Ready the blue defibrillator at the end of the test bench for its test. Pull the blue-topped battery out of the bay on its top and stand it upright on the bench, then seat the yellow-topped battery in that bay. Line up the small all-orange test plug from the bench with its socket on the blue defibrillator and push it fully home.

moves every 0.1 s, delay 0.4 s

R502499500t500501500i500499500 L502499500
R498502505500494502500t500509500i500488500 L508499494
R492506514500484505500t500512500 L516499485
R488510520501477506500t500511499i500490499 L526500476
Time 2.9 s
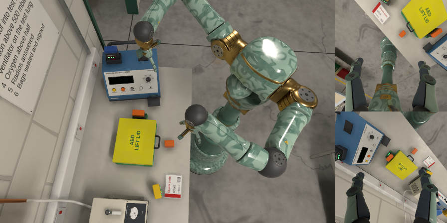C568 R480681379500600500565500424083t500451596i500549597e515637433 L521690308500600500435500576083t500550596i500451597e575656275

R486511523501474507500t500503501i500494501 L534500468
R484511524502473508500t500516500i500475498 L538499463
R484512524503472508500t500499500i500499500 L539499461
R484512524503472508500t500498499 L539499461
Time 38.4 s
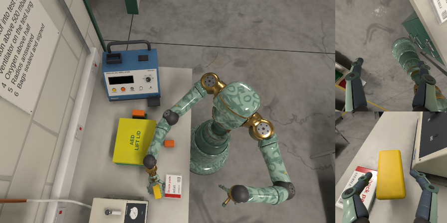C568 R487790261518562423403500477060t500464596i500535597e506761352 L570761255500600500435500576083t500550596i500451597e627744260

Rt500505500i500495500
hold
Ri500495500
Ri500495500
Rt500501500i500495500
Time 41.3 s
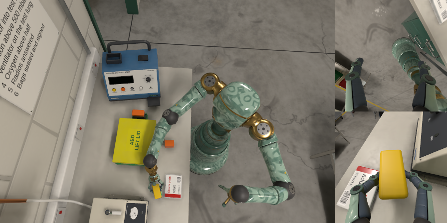C568 R487786261518562424403500477028t500482595i500521596e504760353 L570761255500600500435500576083t500550596i500451597e627744260

R489457535500513500500
R489458536500513500500
R488459537500513500500
R488460537500513500500
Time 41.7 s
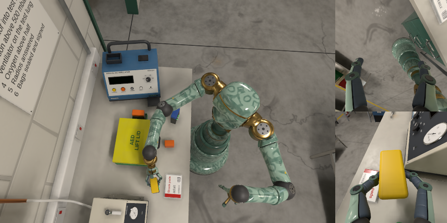C568 R483768271508562422401500490028t500482595i500521596e495753367 L570761255500600500435500576083t500550596i500451597e627744260

R487462538500513500500
R487464540500513500500
R486466542500512500500
R485470544500512500500
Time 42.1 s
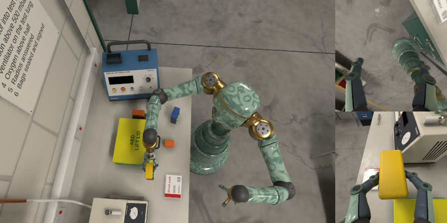C568 R478751286493562422400500509028t500482595i500521596e490745380 L570761255500600500435500576083t500550596i500451597e627744260

R484474546499513500500
R484476547500513500500
R484479548500513500500
R484482549500513500500
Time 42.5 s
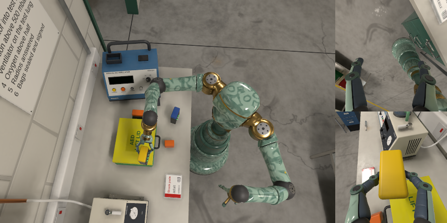C568 R472737303478562425404500527028t500482595i500521596e489739393 L570761255500600500435500576083t500550596i500451597e627744260

R483484549500513500500
R483486549500513500500
R483488550500512500500
R483490551500512500500
